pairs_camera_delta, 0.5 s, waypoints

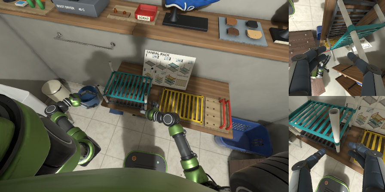R 25 70 846, -21 -31 93, 96 -26 13, 54, tips 0 -36 145, 12 35 147, -12 35 146. L -348 25 861, 83 0 56, -7 -99 10, 54, tips 0 36 146, 12 -35 147, -12 -35 147. Base. Camera 984, 0 -49 -87

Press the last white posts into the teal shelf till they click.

R: position x=+1 y=-5 z=-4 rotation rx=-23.0 ry=+5.9 rz=-3.5 grip=+1 thumb thumb_x=+0 thumb_y=+1 thumb_z=+0 index index_x=+0 index_y=+0 index_z=+0 middle middle_x=+0 middle_y=+0 middle_z=+0 | L: position x=+10 y=+2 z=-6 rotation rx=+3.9 ry=-8.2 rz=+21.0 grip=+1 thumb thumb_x=+0 thumb_y=+0 thumb_z=+0 index index_x=+0 index_y=+0 index_z=+0 middle middle_x=+0 middle_y=+0 middle_z=+0 | base forward=+0 left=+0 turn_left=+0.0
